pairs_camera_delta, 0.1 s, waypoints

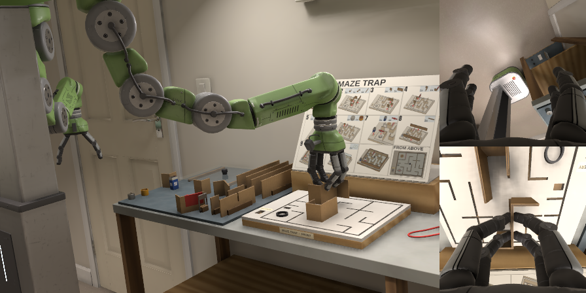R 291 101 1352, 9 98 18, -74 -6 68, 0, tips 19 -7 145, 18 6 145, -18 5 146, -18 -8 146. L -519 41 1871, 10 98 18, 97 -14 21, 126, tips 18 74 147, 18 -74 147, -18 -74 147, -18 74 147. Base. Camera 462, -10 -98 -18

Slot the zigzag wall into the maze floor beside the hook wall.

R: position x=+0 y=+11 z=+1 rotation rx=-0.1 ry=+0.0 rz=-0.5 thumb thumb_x=+0 thumb_y=+28 thumb_z=-19 index index_x=+0 index_y=-39 index_z=-29 middle middle_x=+0 middle_y=-41 middle_z=-31 ring ring_x=+0 ring_y=+41 ring_z=-31 | L: position x=+0 y=+0 z=+0 | base forward=+1 left=+0 turn_left=+0.0
